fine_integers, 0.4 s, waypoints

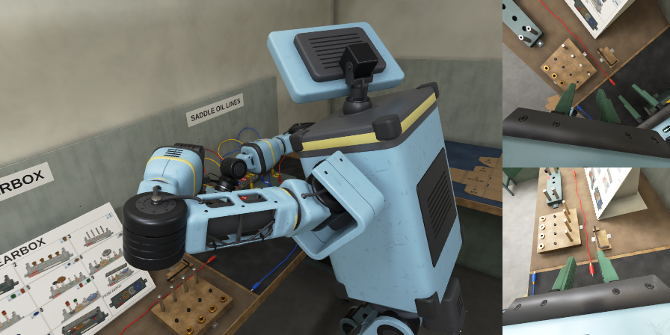R 454 221 139, 1 71 -70, 100 0 1, 40. L 384 341 240, 13 9 -99, 57 -82 0, 39. Base. Camera -240 768 760, 59 -67 -44, -77 -63 -8
45371,22059,13895,-17530,-17687,-7421,4010,38383,34114,23976,-29428,-9124,-2405,3913,0,0,0

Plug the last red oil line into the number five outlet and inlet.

45564,22108,4921,-17528,-17686,-7421,4010,38307,34177,15063,-29368,-9253,-2369,3913,-1,4,0
